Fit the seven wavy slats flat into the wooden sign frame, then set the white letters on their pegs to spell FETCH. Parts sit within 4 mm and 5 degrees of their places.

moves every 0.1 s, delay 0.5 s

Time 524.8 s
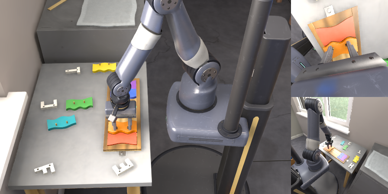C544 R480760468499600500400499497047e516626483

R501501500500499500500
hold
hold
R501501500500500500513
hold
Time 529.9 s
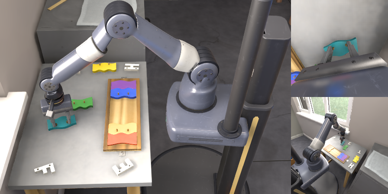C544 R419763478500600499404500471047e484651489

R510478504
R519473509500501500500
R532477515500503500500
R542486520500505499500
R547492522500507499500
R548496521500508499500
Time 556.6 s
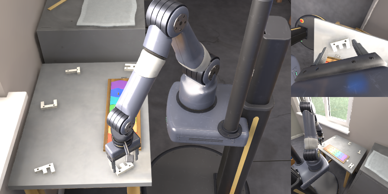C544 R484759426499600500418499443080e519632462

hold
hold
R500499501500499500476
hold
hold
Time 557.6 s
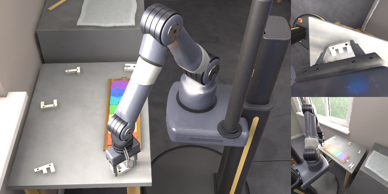C544 R484766427500600500418500443067e515636459

R500494501
R500487502
R500478509500501500500
R500474518500502500500
R499477532500507500500
R498485544500514500500
R497492551500519500500
R497496552500522500500
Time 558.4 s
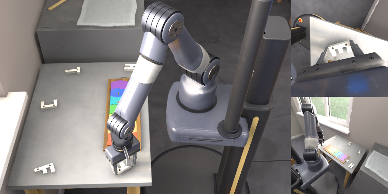C544 R484763427499600500418499443066e517635460

R497499550500522500500
R497500551501522500500
R498501548501519500500
R498502544501514500500
R498504538500508500500
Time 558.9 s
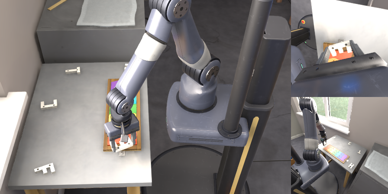C544 R483754445499600499409499459066e521626475

R499505529
R499506519
R499506510
hold
hold
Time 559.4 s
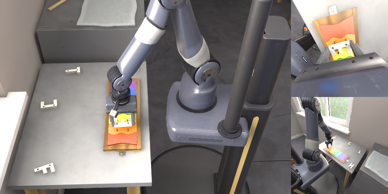C544 R481754472500600499400500495066e521623487

hold
hold
hold
hold
R500503503501500500500
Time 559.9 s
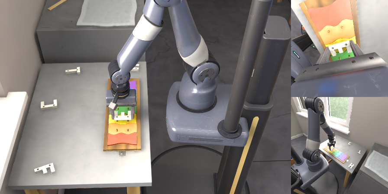C544 R480757481500600499400500497066e518624491

R499506505502499501500
R499508504
R501508502501500500500
R501508501
R501507501
R500504501
hold
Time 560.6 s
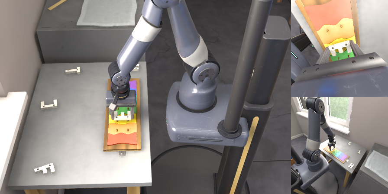C544 R480759482499600501400499496066e517625490

hold
R500502501500500500510
R500502501500500500509
hold
hold
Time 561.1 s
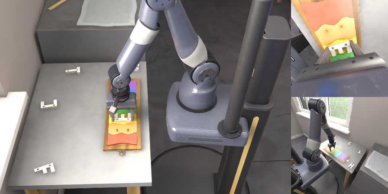C544 R480762482499600501400499496066e514626489

R501496500
R501490500
R493485502500499500460
R481481506500496500460
R467484511501488500460
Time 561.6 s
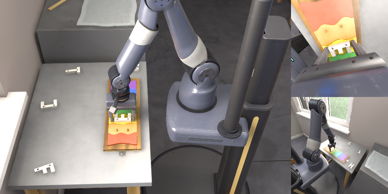C544 R480762482499600502400499496075e513627489

R457490514502477500466
R451496515502467500500
R450499515502461501500
R450500515502457502500
R451500515502455502500
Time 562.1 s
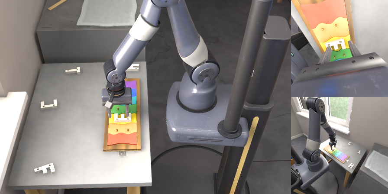C544 R474755483499600502400499491052e517625491

R451500515502454502500
R451500514501455503500
R451500514501456503500
R450500514500459503500
R452501513500465503500
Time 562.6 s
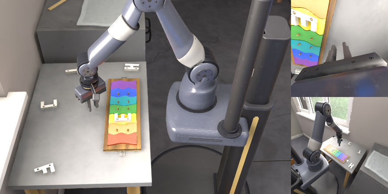C544 R447754491495600504428500430023e506631494

R455502513500474502500
R461504511500484501500
R468507510
R479509506500499501500
R489509504
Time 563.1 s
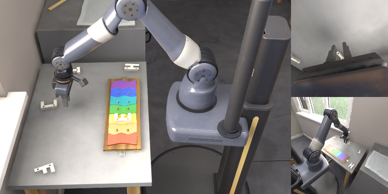C544 R419754499489599500501500400023e492641499

R496505502
R500502501
R501500500
hold
hold
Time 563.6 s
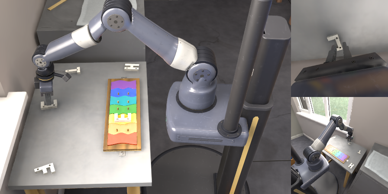C544 R402758504488599498521500402023e481654502

hold
hold
hold
R502499500
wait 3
R501503501
R501508501
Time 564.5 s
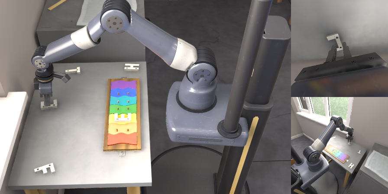C544 R401759504488599498521500402023e480656502

R501512501
R501513501
R501510501
R501507501
R501503500
hold
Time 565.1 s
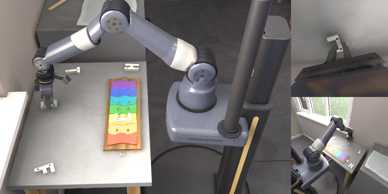C544 R401761504488599498521500402023e479656502

R501499500
R501499501500500500477
hold
hold
hold
